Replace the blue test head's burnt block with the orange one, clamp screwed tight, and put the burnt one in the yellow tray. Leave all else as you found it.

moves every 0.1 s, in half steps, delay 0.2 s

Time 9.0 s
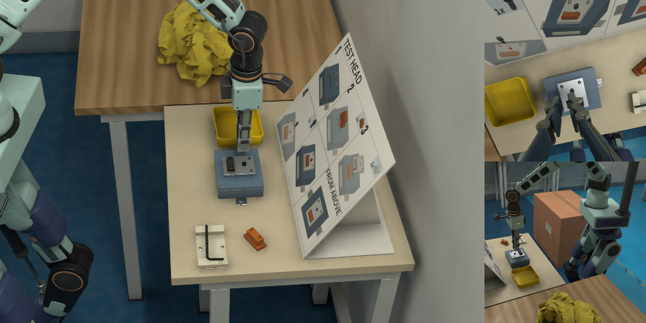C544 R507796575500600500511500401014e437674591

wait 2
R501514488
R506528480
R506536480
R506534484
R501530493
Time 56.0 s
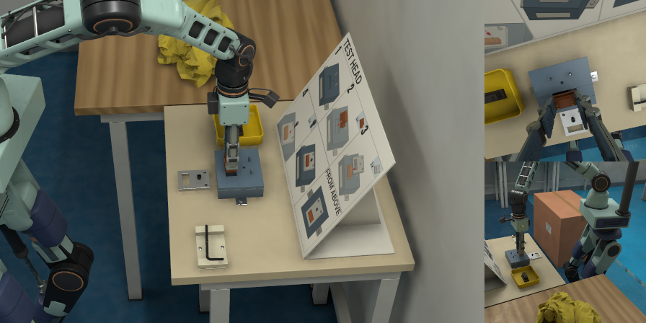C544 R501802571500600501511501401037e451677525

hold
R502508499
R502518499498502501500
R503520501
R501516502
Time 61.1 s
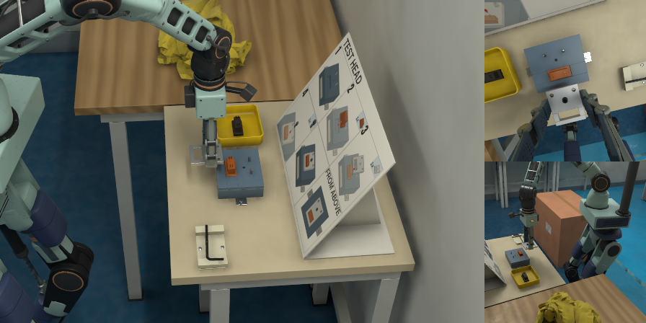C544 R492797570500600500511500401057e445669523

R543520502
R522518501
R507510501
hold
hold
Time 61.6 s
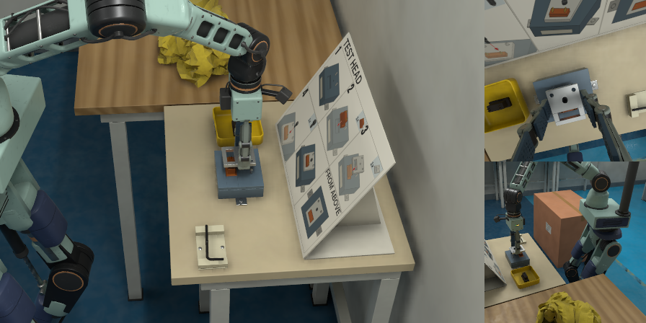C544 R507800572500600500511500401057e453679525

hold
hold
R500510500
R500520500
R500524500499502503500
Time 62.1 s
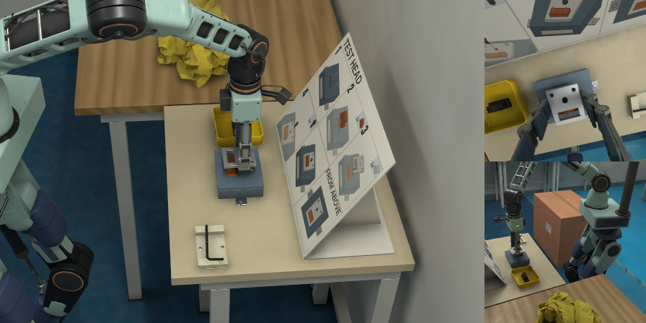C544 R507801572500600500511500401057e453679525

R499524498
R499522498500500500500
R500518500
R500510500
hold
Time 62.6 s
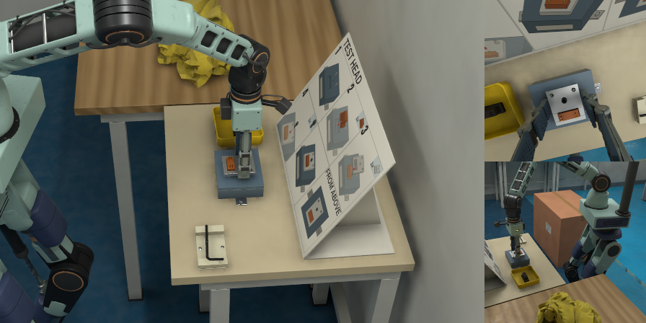C544 R507807572499600500510500401057e455683526

hold
R500504500500500500510
R500504500500500500509
hold
hold
R498496501
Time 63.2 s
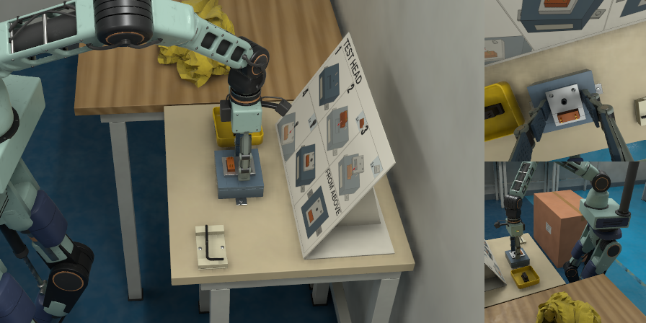C544 R507808571500600500510500401066e455683526

R498484501
R503476501
R507476501500498500500
R509484500
hold
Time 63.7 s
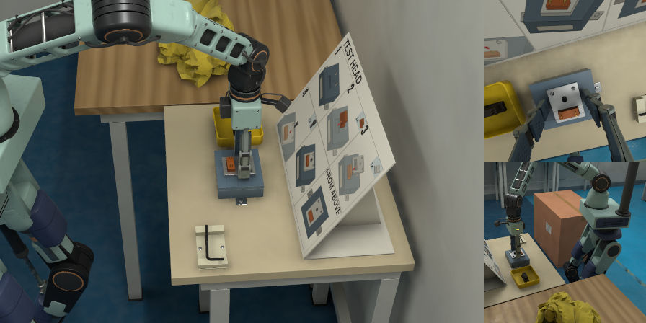C544 R507806572500600500510500401066e454682526

hold
hold
hold
R500500500499500498460
R500500500499500498460
R500500500500500500460
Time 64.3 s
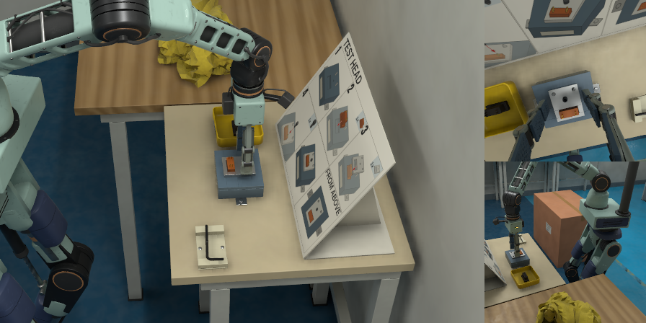C544 R508803572500600500511500401066e454681526

R500500500500500500460
R500500500500500500472
hold
hold
hold
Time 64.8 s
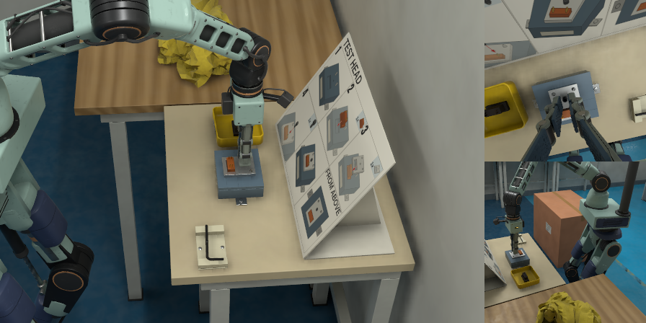C544 R508803572500600500511500401014e454681526

R500500500500496500500
R500502500500480500500
R500506500500464500500
R500508500500456500500
R501508502500456500500
R501504502500472500500
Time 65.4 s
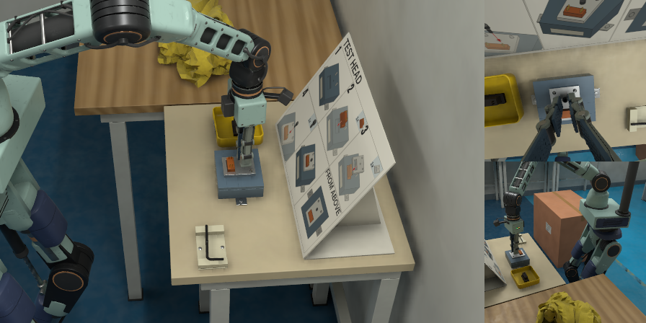C544 R508804572500600500529499404014e454682525

R500502500
hold
hold
R500500500500500500486
hold
hold
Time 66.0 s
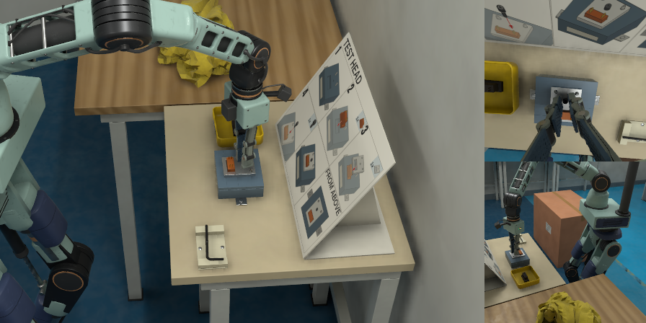C544 R508805572500600499544499410014e455684524

hold
hold
hold
R500500500501508502500
R500500500501550502500
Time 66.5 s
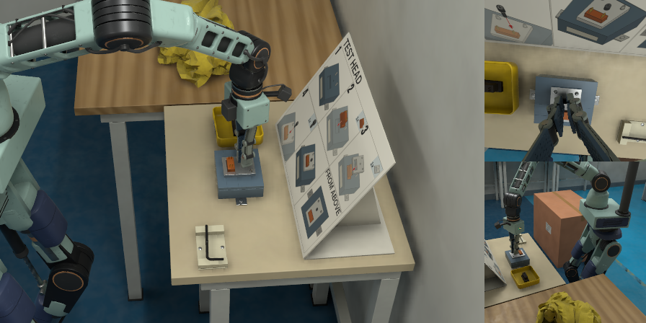C544 R508805572500600499544499410008e455684524

R500502500500594500500e498484519
R498502501499614498500
R498502501500620500500
R498502501500620500500
R498502501498618501500
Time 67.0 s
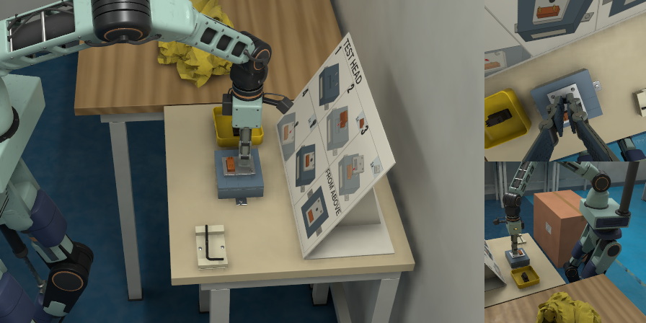C544 R508805572500600500488500401008e454681527

R498502501498620501500
R498502501498622501500
R498502501498620501500
R498502501498620501500
R498502501500620500500
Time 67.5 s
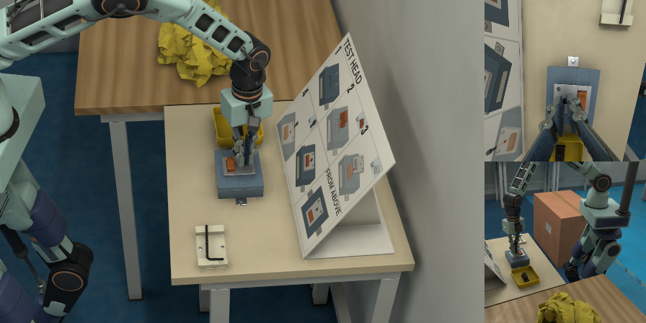C544 R508805572500600500405500468008e453675538

R498502501500620500500
R498502501499618503500
R498502501499622503500
R498502501498620501500
R498502501500620500500
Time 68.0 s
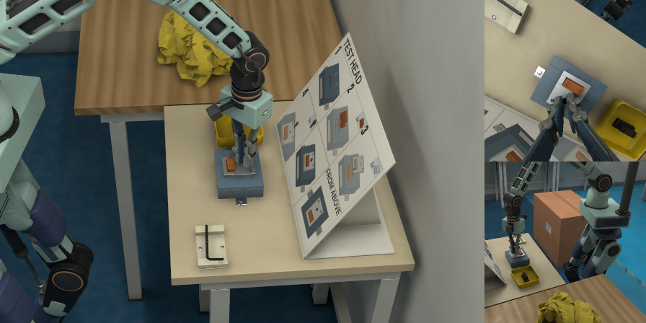C544 R508805572500600500430500571008e451672549

R500502500500618500500
R500502500498620501500
R500502500498620501500
R500502500498620501500
R500502500500618500500
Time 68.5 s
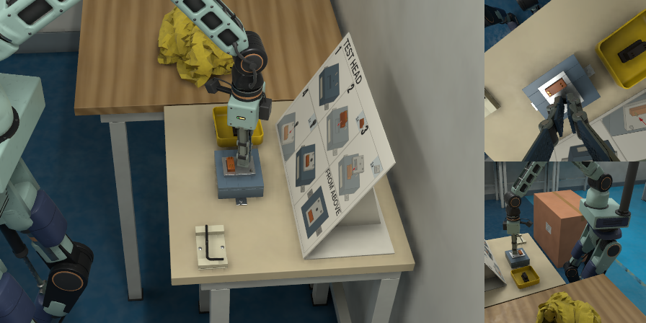C544 R508805571500600500534500594008e448671561

R500502500500618500500
R500502500498618501500
R500502500499618503500
R500502500498618501500
R500502500498620501500
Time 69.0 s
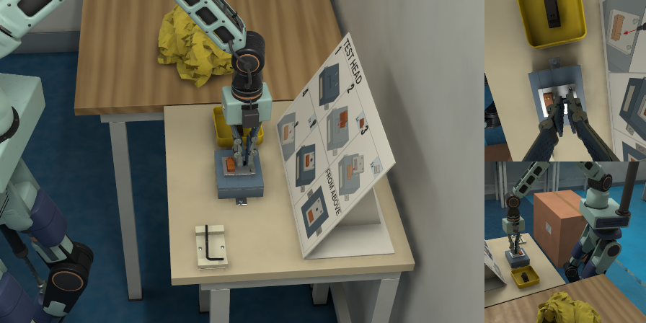C544 R508805571500600500600500509008e446672572

R500502500498620501500
R500502500498612501500
R500502500498568501500
R500502500500524500500
hold
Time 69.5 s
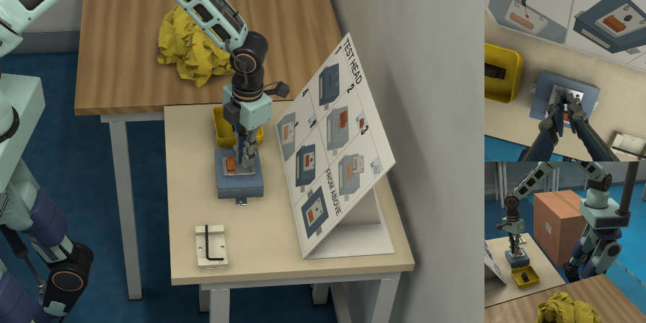C544 R508805571500600500554500416008e444676583

hold
R500502500500498500510
R500502500500498500506
hold
hold
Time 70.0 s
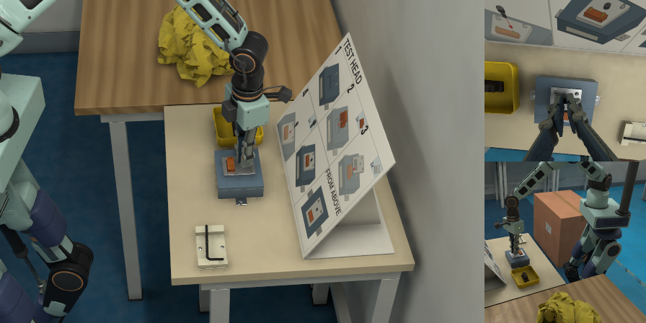C544 R508805571500600500544500410008e443676584

R500498500500492500500
R500492500500450500500
R500486500500406500500
R500488500500384500500
R500496500500380500500
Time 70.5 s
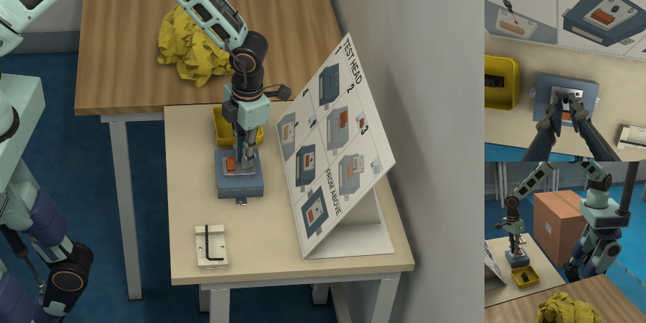C544 R508804571500600500557500418014e444675583

R500500500502378499500
R499500498502380499500
R499498498500380500500
R500500500500380500500
R501500502502382499500
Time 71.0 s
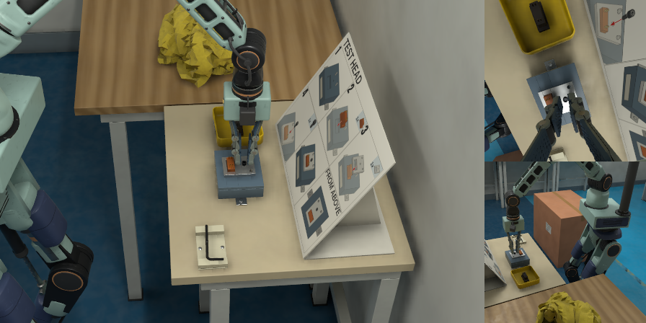C544 R508803571500600500599500515014e445671572

R500500500502382499500
R500500500500380500500
R500500500500380500500
R500500500500382500500
R499500498500382500500
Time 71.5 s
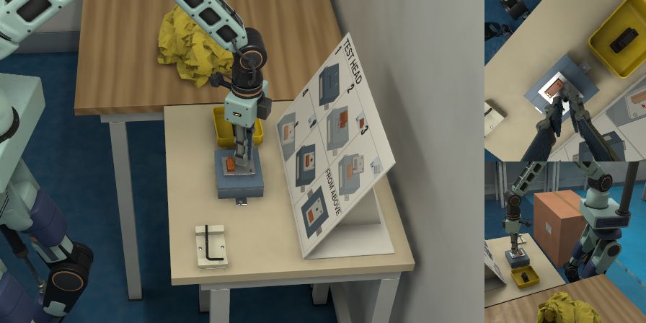C544 R508803571500600500529500596014e448670561

R500500500500380500500
R500500500501380502500
R500500500501380502500
R500502500500382500500
R500502500500382500500
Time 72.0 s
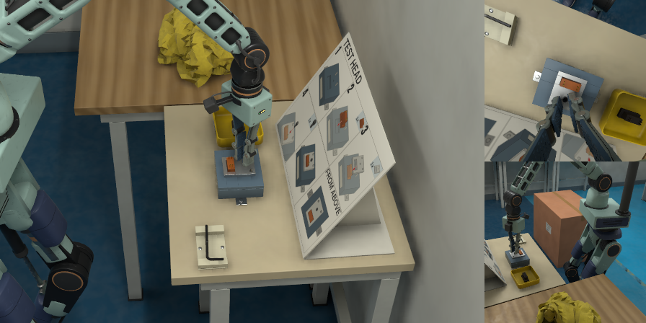C544 R508803572500600500435500576014e450671550

R500500500500380500500e508516450
R500500500502380499500
R500500500501382502500
R501500502501380502500
R500502500500378500500
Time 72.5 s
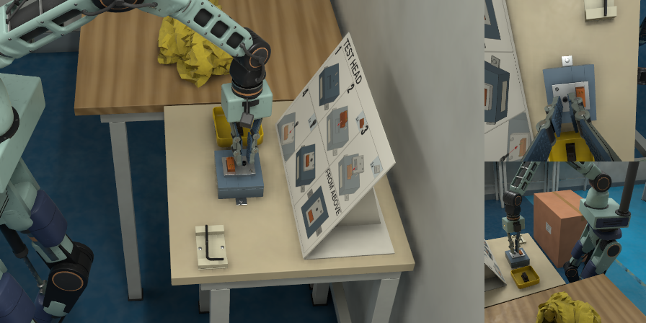C544 R508803572500600500407500464014e452674538

R499504498502380499500
R500504500500382500500
R500508500500380500500
R501510502500388500500
R500508500501428502500
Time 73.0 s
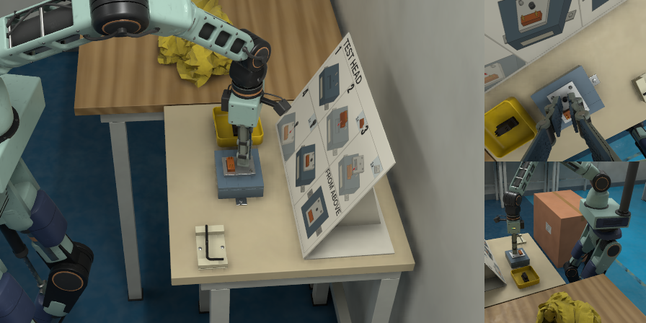C544 R508803572500600500492500400014e454680527

hold
hold
R498500501500500500500
hold
R500500500500500500486
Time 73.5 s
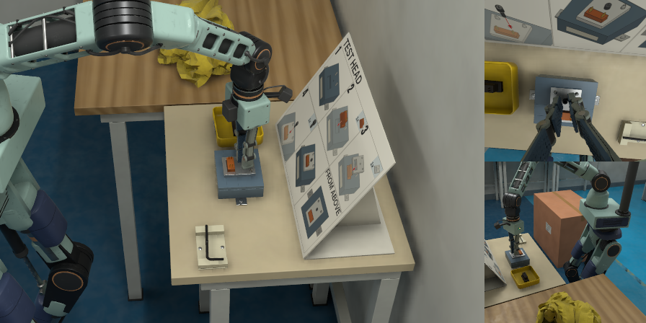C544 R508805572500600500544500410014e455685523

hold
hold
hold
hold
hold
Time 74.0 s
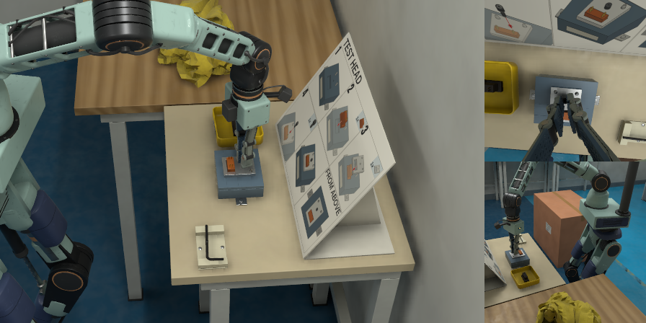C544 R508805572500600500544500410008e455684523

R500500500500508500500
R500500500500550500500
R500500500500594500500
R498500501499618498500
R498500501499618498500
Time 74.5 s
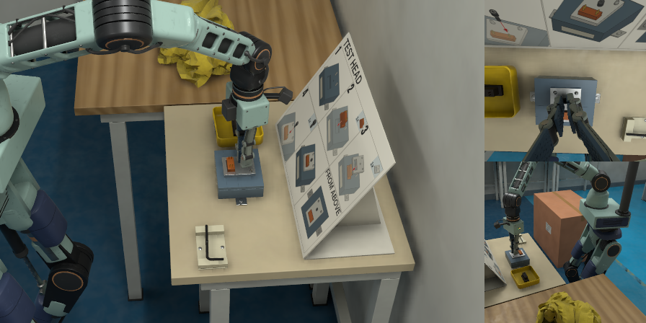C544 R508805572500600500531500405008e455684524

R498500501498622501500
R498500501498620501500
R498500501498620501500
R498500501500620500500
R498500501500622500500
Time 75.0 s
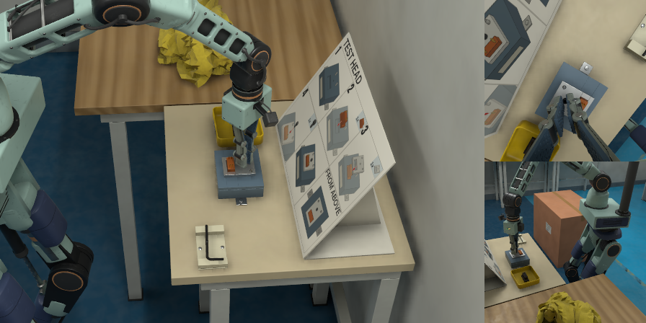C544 R508805572500600500428500430008e453677534

R498500501498620501500
R498500501498618501500
R498500501500618500500
R498500501500620500500
R498500501501618502500
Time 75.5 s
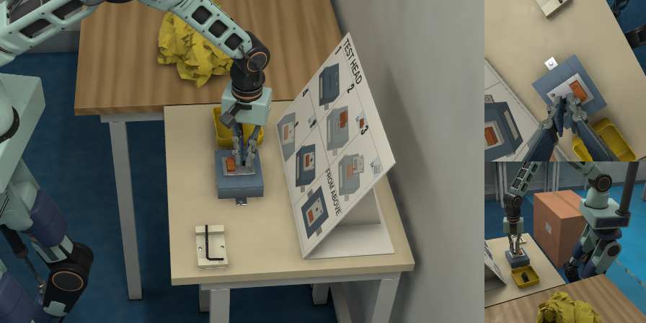C544 R508805572500600500406500534008e451673546

R498500501501620502500
R498500501498622501500
R498500501498620501500
R498500501499620503500
R498500501501620502500
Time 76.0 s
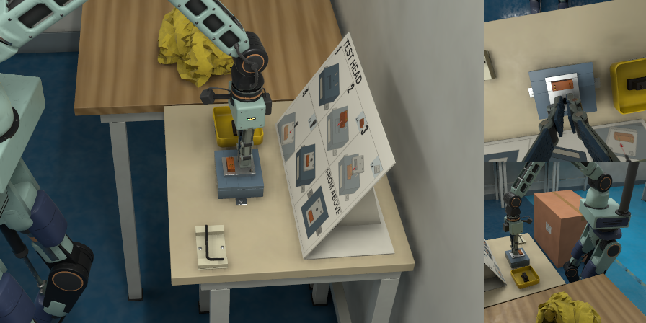C544 R508805571500600500490500600008e449671557

R498500501500620500500
R498500501498618501500
R500500500498620501500
R500500500498618501500
R500500500498618501500
